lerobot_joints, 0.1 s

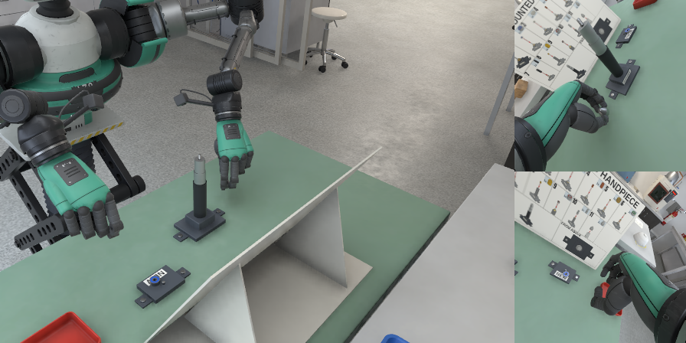R joints 96 70 -77 118 -113 71 -129, 530 -235 152, 3 7 -100, 100 0 3, 11, tips 17 28 106, 18 66 107, 6 43 75, -9 40 66, -21 39 60. L joints 124 57 -125 124 68 -41 44, 475 119 52, 0 -1 -100, -84 55 0, 12, tips 15 -33 125, 24 -61 126, 6 -58 125, -10 -43 56, -22 -42 51. Torso joints 220. Base. Camera 1066 -528 656, -51 66 -55, 76 64 6
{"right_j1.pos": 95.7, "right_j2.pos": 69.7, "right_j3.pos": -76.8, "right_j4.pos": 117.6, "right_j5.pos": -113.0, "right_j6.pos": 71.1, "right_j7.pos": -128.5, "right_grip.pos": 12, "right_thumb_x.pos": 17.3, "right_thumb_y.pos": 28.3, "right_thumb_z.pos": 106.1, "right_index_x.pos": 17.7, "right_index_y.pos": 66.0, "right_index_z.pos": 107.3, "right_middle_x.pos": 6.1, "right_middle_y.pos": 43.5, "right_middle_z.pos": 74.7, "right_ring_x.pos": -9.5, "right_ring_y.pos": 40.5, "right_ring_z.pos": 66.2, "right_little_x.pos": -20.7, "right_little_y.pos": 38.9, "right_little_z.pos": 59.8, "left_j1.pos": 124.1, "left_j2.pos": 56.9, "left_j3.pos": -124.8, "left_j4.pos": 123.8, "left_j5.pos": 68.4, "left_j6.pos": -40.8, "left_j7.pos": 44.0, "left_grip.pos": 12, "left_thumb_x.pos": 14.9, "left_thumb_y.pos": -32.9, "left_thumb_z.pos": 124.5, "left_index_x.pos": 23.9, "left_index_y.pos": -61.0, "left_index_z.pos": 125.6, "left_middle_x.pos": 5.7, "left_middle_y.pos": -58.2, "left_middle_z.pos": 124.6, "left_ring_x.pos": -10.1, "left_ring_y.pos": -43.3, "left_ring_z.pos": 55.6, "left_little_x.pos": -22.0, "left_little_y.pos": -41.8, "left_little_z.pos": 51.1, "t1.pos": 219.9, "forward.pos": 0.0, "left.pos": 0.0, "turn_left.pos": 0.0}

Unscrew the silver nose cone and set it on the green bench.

{"right_j1.pos": 95.8, "right_j2.pos": 69.8, "right_j3.pos": -76.7, "right_j4.pos": 117.7, "right_j5.pos": -112.9, "right_j6.pos": 71.2, "right_j7.pos": -128.5, "right_grip.pos": 12, "right_thumb_x.pos": 17.3, "right_thumb_y.pos": 28.2, "right_thumb_z.pos": 106.1, "right_index_x.pos": 17.5, "right_index_y.pos": 65.9, "right_index_z.pos": 107.2, "right_middle_x.pos": 6.1, "right_middle_y.pos": 43.5, "right_middle_z.pos": 75.0, "right_ring_x.pos": -9.5, "right_ring_y.pos": 40.4, "right_ring_z.pos": 66.2, "right_little_x.pos": -20.5, "right_little_y.pos": 38.9, "right_little_z.pos": 59.9, "left_j1.pos": 120.8, "left_j2.pos": 58.3, "left_j3.pos": -124.7, "left_j4.pos": 122.0, "left_j5.pos": 71.3, "left_j6.pos": -37.0, "left_j7.pos": 33.7, "left_grip.pos": 0, "left_thumb_x.pos": 16.5, "left_thumb_y.pos": -46.0, "left_thumb_z.pos": 120.8, "left_index_x.pos": 22.2, "left_index_y.pos": -53.6, "left_index_z.pos": 123.5, "left_middle_x.pos": 5.6, "left_middle_y.pos": -52.6, "left_middle_z.pos": 121.7, "left_ring_x.pos": -10.3, "left_ring_y.pos": -43.6, "left_ring_z.pos": 55.4, "left_little_x.pos": -21.6, "left_little_y.pos": -41.8, "left_little_z.pos": 51.1, "t1.pos": 219.3, "forward.pos": 0.0, "left.pos": 0.0, "turn_left.pos": 0.0}
